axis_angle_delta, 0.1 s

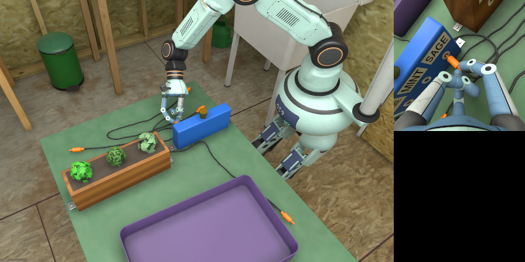R 501 -72 852, 27 68 -68, 30 -73 -61, 15, tips 0 28 101, 10 3 143, -9 3 142. Base. Camera 788 649 1723, -30 -57 -77, -91 42 4

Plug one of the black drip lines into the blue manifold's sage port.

position: -0.1 0.5 0.1; gripper: 0.1; thumb: 0.0 0.1 0.0; index: -1.0 -0.1 -0.5; middle: 1.0 -0.1 -0.5
base: 0.0 0.0 0.0
